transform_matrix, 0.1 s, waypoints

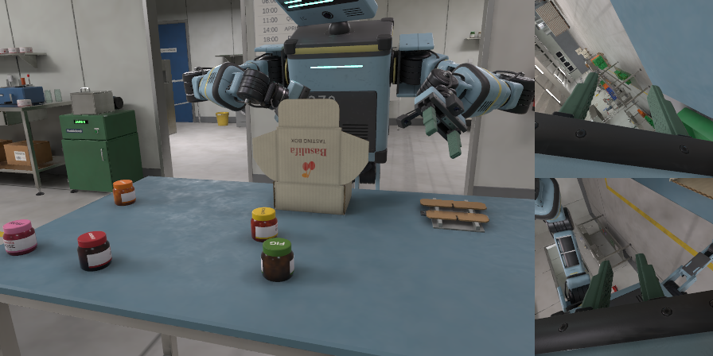R 441 12 206, -41 80 -43, 12 -43 -90, 30. L 671 288 197, 91 1 -42, -32 67 -67, 62. Base. Camera 1516 198 355, -91 -30 -28, -30 95 -3
right matrix: 0.904 0.115 -0.411 0.441 0.419 -0.428 0.801 0.012 -0.084 -0.897 -0.435 0.206; gripper: 0.030
left matrix: -0.270 -0.316 0.910 0.671 -0.739 0.673 0.015 0.288 -0.617 -0.668 -0.415 0.197; gripper: 0.062
base: 0.000 0.000 0.000

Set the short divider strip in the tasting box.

left matrix: -0.277 -0.631 0.725 0.662 -0.878 0.472 0.075 0.314 -0.389 -0.616 -0.685 0.154
base: 0.000 -0.001 0.000
